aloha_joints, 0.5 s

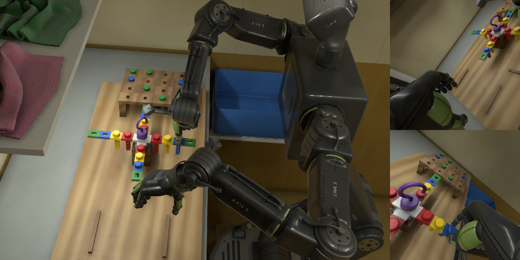R joints 114 -12 -121 83 116 -97 174, 406 10 132, 2 -1 -100, -5 -100 1, 9, tips 15 30 124, 16 61 125, 6 45 62, -10 43 56, -22 42 51. L joints 96 84 -82 113 93 -67 4, 437 355 230, 0 2 -100, -90 44 1, 66, tips 15 -6 124, 21 -87 125, 4 -87 125, -13 -87 121, -27 -87 110. Torso joints 432. Base. Camera 388 1103 1161, -2 -74 -67, -100 -3 6
[1.683, 1.471, -1.423, 1.981, 1.623, -1.166, 0.073, 0.69, 0.015, -0.006, 0.124, 0.021, -0.087, 0.125, 0.004, -0.087, 0.125, -0.013, -0.087, 0.121, -0.027, -0.087, 0.110, 1.982, -0.205, -2.120, 1.451, 2.020, -1.696, 3.034, 0.09, 0.015, 0.030, 0.124, 0.016, 0.061, 0.125, 0.006, 0.045, 0.062, -0.010, 0.043, 0.056, -0.022, 0.042, 0.051, 0.432, 0.000, 0.000, 0.000]

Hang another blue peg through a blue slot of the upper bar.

[1.683, 1.471, -1.423, 1.981, 1.623, -1.166, 0.073, 0.69, 0.015, -0.006, 0.125, 0.021, -0.087, 0.125, 0.004, -0.087, 0.125, -0.013, -0.087, 0.121, -0.027, -0.090, 0.109, 1.983, -0.205, -2.125, 1.454, 2.021, -1.689, 3.034, 0.00, 0.016, 0.036, 0.122, 0.016, 0.055, 0.123, 0.006, 0.045, 0.063, -0.010, 0.043, 0.056, -0.021, 0.041, 0.052, 0.432, 0.000, 0.000, 0.000]
